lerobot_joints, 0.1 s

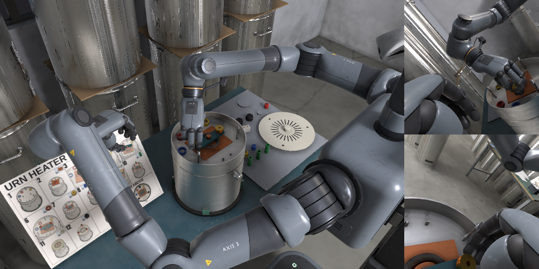R joints 86 20 -63 77 116 -80 -61, 480 161 265, 0 0 -100, -68 73 -1, 19, tips 17 28 123, 25 65 124, 6 62 123, -13 40 62. L joints 26 63 17 92 115 -99 -47, 524 367 372, 10 -33 -94, -26 90 -35, 20, tips 17 -29 123, 25 -65 125, 6 -65 124, -14 -66 121. Torso joints 620. Base. Camera -52 624 991, 52 -48 -70, -67 -74 0
{"right_j1.pos": 85.8, "right_j2.pos": 19.6, "right_j3.pos": -62.7, "right_j4.pos": 76.8, "right_j5.pos": 116.2, "right_j6.pos": -80.3, "right_j7.pos": -60.6, "right_grip.pos": 19, "right_thumb_x.pos": 16.8, "right_thumb_y.pos": 28.4, "right_thumb_z.pos": 122.9, "right_index_x.pos": 25.1, "right_index_y.pos": 64.6, "right_index_z.pos": 123.9, "right_middle_x.pos": 5.6, "right_middle_y.pos": 62.2, "right_middle_z.pos": 122.7, "right_ring_x.pos": -13.2, "right_ring_y.pos": 40.4, "right_ring_z.pos": 61.6, "left_j1.pos": 26.3, "left_j2.pos": 63.0, "left_j3.pos": 16.8, "left_j4.pos": 92.0, "left_j5.pos": 115.5, "left_j6.pos": -99.2, "left_j7.pos": -47.0, "left_grip.pos": 21, "left_thumb_x.pos": 16.8, "left_thumb_y.pos": -28.5, "left_thumb_z.pos": 123.3, "left_index_x.pos": 25.1, "left_index_y.pos": -64.9, "left_index_z.pos": 124.9, "left_middle_x.pos": 5.6, "left_middle_y.pos": -64.5, "left_middle_z.pos": 124.4, "left_ring_x.pos": -14.2, "left_ring_y.pos": -65.5, "left_ring_z.pos": 121.1, "t1.pos": 620.4, "forward.pos": 0.0, "left.pos": 0.0, "turn_left.pos": 0.0}

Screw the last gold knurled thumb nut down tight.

{"right_j1.pos": 85.6, "right_j2.pos": 29.4, "right_j3.pos": -67.9, "right_j4.pos": 93.3, "right_j5.pos": 107.6, "right_j6.pos": -62.1, "right_j7.pos": -30.8, "right_grip.pos": 3, "right_thumb_x.pos": 17.8, "right_thumb_y.pos": 38.4, "right_thumb_z.pos": 120.9, "right_index_x.pos": 25.3, "right_index_y.pos": 62.0, "right_index_z.pos": 123.3, "right_middle_x.pos": 5.6, "right_middle_y.pos": 62.4, "right_middle_z.pos": 122.7, "right_ring_x.pos": -13.2, "right_ring_y.pos": 40.4, "right_ring_z.pos": 58.6, "left_j1.pos": 26.1, "left_j2.pos": 63.0, "left_j3.pos": 17.0, "left_j4.pos": 92.0, "left_j5.pos": 115.6, "left_j6.pos": -99.3, "left_j7.pos": -47.0, "left_grip.pos": 21, "left_thumb_x.pos": 16.6, "left_thumb_y.pos": -27.7, "left_thumb_z.pos": 123.8, "left_index_x.pos": 24.7, "left_index_y.pos": -64.8, "left_index_z.pos": 125.1, "left_middle_x.pos": 5.6, "left_middle_y.pos": -64.7, "left_middle_z.pos": 124.5, "left_ring_x.pos": -14.6, "left_ring_y.pos": -65.4, "left_ring_z.pos": 121.2, "t1.pos": 619.5, "forward.pos": 0.0, "left.pos": 0.0, "turn_left.pos": 0.0}
